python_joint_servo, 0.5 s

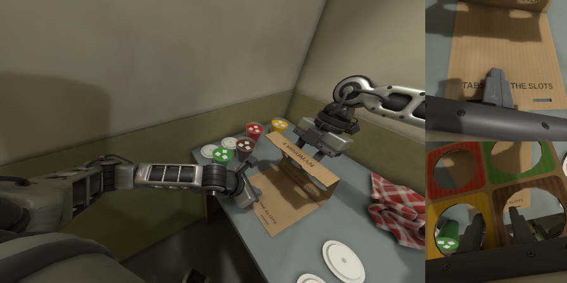R joints 95 28 -97 80 -67 85 -88, 466 -86 148, -23 20 -95, -66 -75 0, 40. L joints 40 36 -72 116 -150 50 -154, 415 -6 18, 45 -57 -68, -79 -62 0, 0. Torso joints 371. Base. Camera 116 33 472, 69 29 -66, 39 -92 0
right.servo_j([1.654, 0.480, -1.696, 1.398, -1.172, 1.485, -1.528])
right.gripper.move(0.040)
left.servo_j([0.698, 0.632, -1.258, 2.020, -2.625, 0.867, -2.680])
left.gripper.move(0.000)
torso.move(0.371)
base.move(0.000, 0.000, 0.000)

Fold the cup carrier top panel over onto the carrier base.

right.servo_j([1.635, 0.475, -1.699, 1.466, -1.186, 1.439, -1.465])
right.gripper.move(0.029)
left.servo_j([0.696, 0.625, -1.271, 1.997, -2.616, 0.876, -2.685])
